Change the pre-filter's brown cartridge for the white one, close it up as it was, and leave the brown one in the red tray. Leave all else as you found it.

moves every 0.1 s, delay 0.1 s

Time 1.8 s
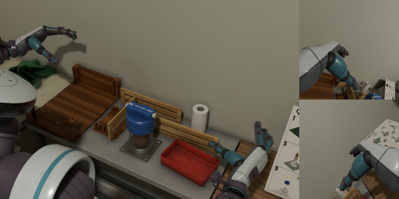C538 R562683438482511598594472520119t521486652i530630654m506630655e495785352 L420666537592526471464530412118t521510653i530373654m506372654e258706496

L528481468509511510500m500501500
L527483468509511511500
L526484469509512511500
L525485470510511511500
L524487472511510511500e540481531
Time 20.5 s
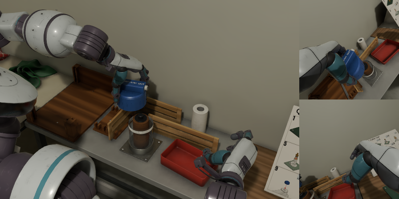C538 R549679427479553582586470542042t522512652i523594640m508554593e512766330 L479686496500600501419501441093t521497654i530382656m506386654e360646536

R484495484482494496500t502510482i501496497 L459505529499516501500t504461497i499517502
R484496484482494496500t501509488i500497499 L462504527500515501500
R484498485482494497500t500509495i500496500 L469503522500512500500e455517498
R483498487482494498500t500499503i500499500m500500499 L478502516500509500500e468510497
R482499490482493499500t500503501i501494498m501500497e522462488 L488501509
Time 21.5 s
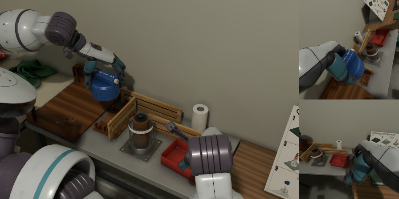C538 R526682419467590529567501574020t524529633i525585635m508554593e534727315 L457688511500600500406500467093t522497654i529382656m505386654e325661538

R478516543497489507500t500501500i500501500m500500501
R480516545500490507500m500500501
R483515546503491508500 L500499500
R485515547505492508500
R486515548506493507500
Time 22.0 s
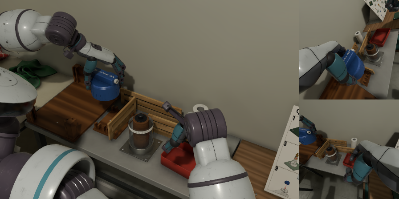C538 R514690442451585517551512585018t525531633i526585635m509554593e544714321 L457688511500600500406500467093t522497654i530382656m506386654e325661538

R487515548507493506500
R488514548509494506500
R489514548509494507500
R490514547509494507500
R492513546510494506500
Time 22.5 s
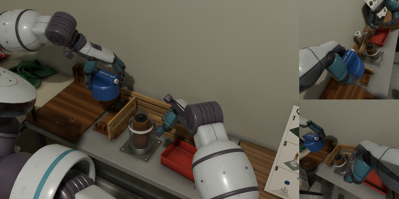C538 R507698468439577518536508593018t525531633i526585635m509554593e551702329 L457688511500600500406500467093t522497654i530382656m506386654e325661538

R494510536508496505500
R496507524506498503500
R498503513504499502500
R499501507503500501500
hold
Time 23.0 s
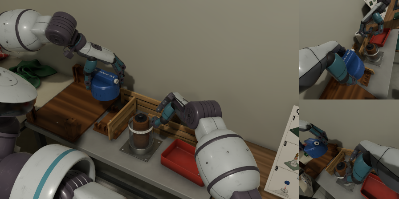C538 R503702483433571520529501596018t525531633i526585635m509554593e557691337 L457688511500600500406500467093t522497654i530382656m506386654e325661538

R501500502
hold
hold
hold
R492502503
R483504507
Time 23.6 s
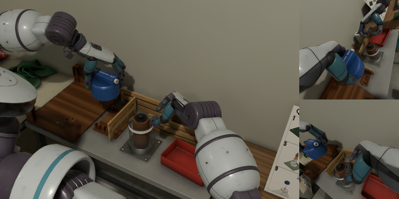C538 R504702484433571521530500595018t525531633i526585635m509554593e557691337 L457688511500600500406500467093t522497654i530382656m506386654e325661538

R477505509
R476506510
R480509508
R485511505
R491511503
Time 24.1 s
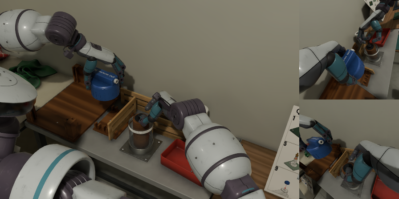C538 R493705488433571521530500596018t525531633i526585635m509554593e560683343 L457688511500600500406500467093t522497654i530382656m506386654e325661538

R496510501
hold
R500502500
Rt498500501
hold
R500501500
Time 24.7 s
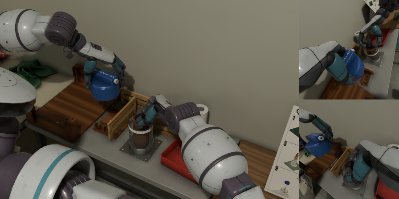C538 R490709489433571521530500595018t525532633i526585635m509554593e560681345 L457688511500600500406500467093t522497654i530382656m506386654e325661538

R500499500
R500497500t497500501
hold
Rt499500500
Rt501500500
hold
Rt501502499i500499500
Rt500505499i500495500
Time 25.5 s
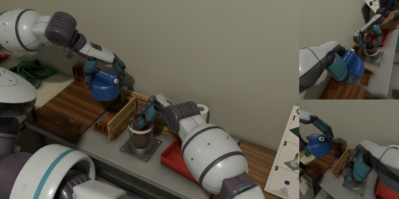C538 R490708489433571521530500595018t524532634i526585635m509554593e560681345 L457688511500600500406500467093t522497654i530382656m506386654e325661538

Rt500505500
Ri500495500
Ri500495500
Ri500495500
Rt500502500i500495500
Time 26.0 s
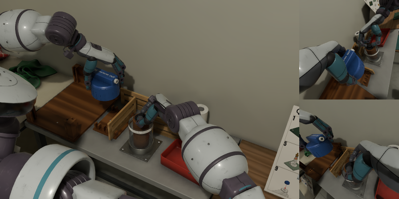C538 R490708489433571521530500595008t524537634i526578635m509554593e560681345 L457688511500600500406500467093t522497654i530382656m506386654e325661538

Rt500503500i500495500 Lt500462497i500517502m500513500
Rt500504500i500498500
Rt500501499i500499499m500500499
Rt501502498i501497498m500500496
Rt501504497i501495497
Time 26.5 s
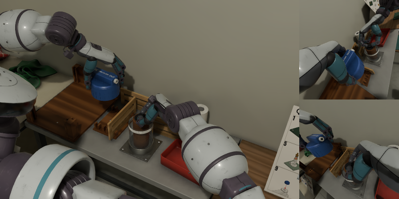C538 R490708489433571521530500595006t524538634i527575635m509554593e560681345 L457688511500600500406500467093t520497653i530382656m505385655e325661538

R500499500m500500496 Lt503462497i499517502
R500493500t501506498i501495498m500500496
R500486500m500500496
R502482500500502501500m500500496
R505482500500505501500t500505498m500500496
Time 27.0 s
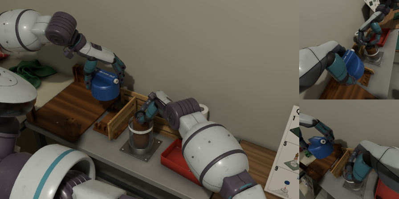C538 R490704489433571521530500595005t524539633i527574635m509555586e560681345 L457688511500600500406500467093t520497653i530381656m505385655e325661538

R511489499500510500500
R516497499500515500500m500500496 Lt504462497
R519501499500518500500
R520501500500518499500
R519501500500518499500m500501498
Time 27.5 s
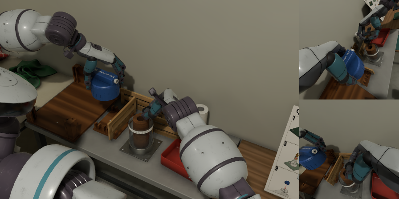C538 R498700489439570537552500585005t524539633i527574635m509555580e559686341 L457688511500600500406500467093t521497654i530381656m505385655e325661538

R519501501500519499500
R522501503500519500500
R525501505500518500500
R526502506500518499500
R526502507499519499500
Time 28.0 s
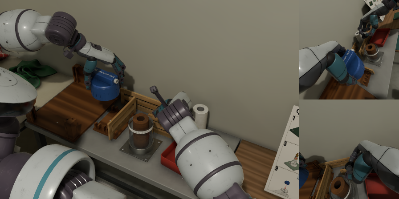C538 R511700492455570555578500563005t524539633i527574635m509556578e558688339 L457688511500600500406500467093t521497654i530381656m505385655e325661538

R524502506499519499500
R522502505500519499500
R520502504500519499500
R519502503499519499500
R517502502499518499500
